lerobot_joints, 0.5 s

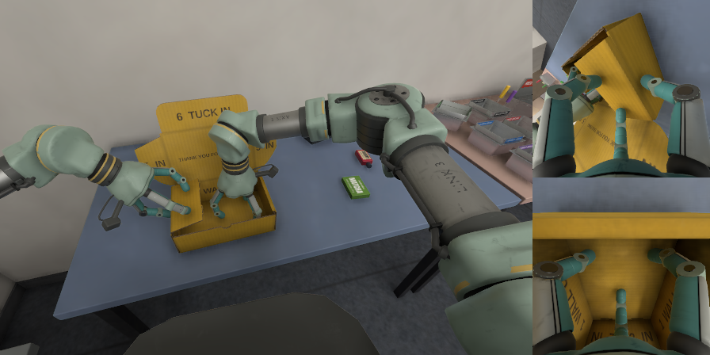R joints 95 13 -107 85 -109 88 69, 521 -27 17, -1 1 -100, -90 43 1, 83, tips 0 -49 146, 44 24 147, -43 24 146. L joints 77 47 -76 102 -98 76 124, 506 115 93, 5 -62 -78, -7 78 -62, 64, tips 0 40 147, 34 -20 147, -35 -21 147. Torso joints 260. Base. Camera 104 -14 521, 72 -14 -68, -19 -98 0
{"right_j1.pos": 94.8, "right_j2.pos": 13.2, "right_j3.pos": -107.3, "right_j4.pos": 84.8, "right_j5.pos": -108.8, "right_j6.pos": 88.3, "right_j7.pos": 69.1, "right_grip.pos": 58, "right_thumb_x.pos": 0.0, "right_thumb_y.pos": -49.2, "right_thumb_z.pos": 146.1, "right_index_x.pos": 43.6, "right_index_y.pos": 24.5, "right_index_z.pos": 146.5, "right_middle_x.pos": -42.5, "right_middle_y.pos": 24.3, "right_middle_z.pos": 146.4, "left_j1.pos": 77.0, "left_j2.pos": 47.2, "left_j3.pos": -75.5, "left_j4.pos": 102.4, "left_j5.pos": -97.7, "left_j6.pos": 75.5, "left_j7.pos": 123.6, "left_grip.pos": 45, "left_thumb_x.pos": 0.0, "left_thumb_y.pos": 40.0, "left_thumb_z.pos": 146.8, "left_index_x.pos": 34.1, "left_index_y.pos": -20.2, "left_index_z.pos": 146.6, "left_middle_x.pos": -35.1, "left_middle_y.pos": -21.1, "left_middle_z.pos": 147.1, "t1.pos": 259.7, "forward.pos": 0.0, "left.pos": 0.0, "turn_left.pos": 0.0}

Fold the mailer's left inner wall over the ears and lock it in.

{"right_j1.pos": 93.8, "right_j2.pos": 13.0, "right_j3.pos": -107.9, "right_j4.pos": 85.0, "right_j5.pos": -110.0, "right_j6.pos": 87.3, "right_j7.pos": 70.4, "right_grip.pos": 58, "right_thumb_x.pos": 0.0, "right_thumb_y.pos": -49.1, "right_thumb_z.pos": 147.1, "right_index_x.pos": 39.1, "right_index_y.pos": 25.3, "right_index_z.pos": 147.6, "right_middle_x.pos": -44.3, "right_middle_y.pos": 24.8, "right_middle_z.pos": 147.6, "left_j1.pos": 86.9, "left_j2.pos": 38.7, "left_j3.pos": -86.6, "left_j4.pos": 100.7, "left_j5.pos": -110.0, "left_j6.pos": 88.1, "left_j7.pos": 129.6, "left_grip.pos": 28, "left_thumb_x.pos": 0.0, "left_thumb_y.pos": 40.0, "left_thumb_z.pos": 146.4, "left_index_x.pos": 19.0, "left_index_y.pos": -10.8, "left_index_z.pos": 146.6, "left_middle_x.pos": -18.7, "left_middle_y.pos": -11.4, "left_middle_z.pos": 146.2, "t1.pos": 259.3, "forward.pos": 0.0, "left.pos": 0.0, "turn_left.pos": 0.0}
